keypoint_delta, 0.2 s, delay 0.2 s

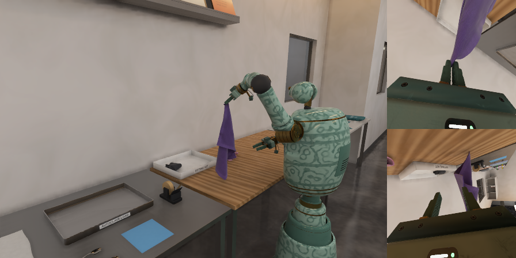R 453 527 1698, -93 31 -19, 20 1 -98, 50. L 214 177 1568, -57 64 51, -49 23 -84, 5. Base. Camera 706, 0 22 98, 100 1 0

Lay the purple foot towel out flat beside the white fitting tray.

R504507482501494517491493516 L502501526492504478488499488 B500500500
